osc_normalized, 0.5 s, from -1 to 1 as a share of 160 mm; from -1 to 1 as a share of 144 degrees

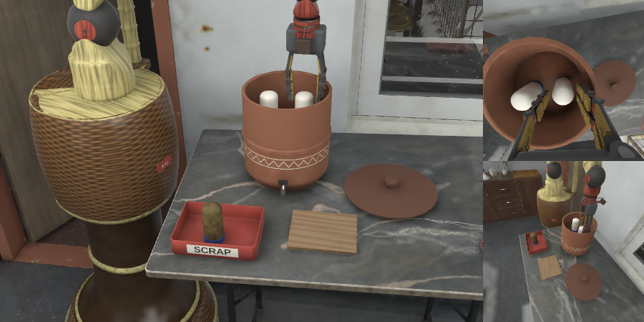R 523 214 244, 0 1 -100, 96 28 0, 60. Camera 1055 -973 890, -44 71 -55, 86 50 -4

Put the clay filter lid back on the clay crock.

[0.252, -0.018, 0.504, 0.047, 0.011, -0.052, 0.15]
